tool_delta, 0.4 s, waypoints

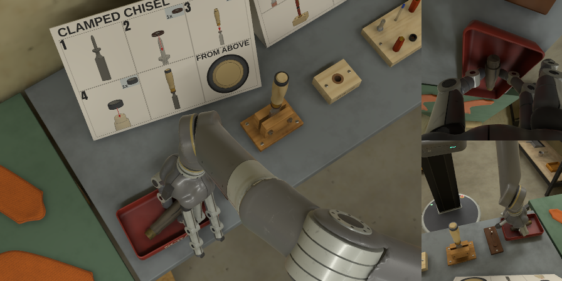R -90 1274 336, -23 94 -24, 70 0 -71, 25, tips 0 -25 175, 30 108 170, 0 23 177, -30 106 172. Camera 2106, -1 93 36, 100 1 0

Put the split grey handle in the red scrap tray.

R500500500500500500505t500497500i500500500m500503500r500502499
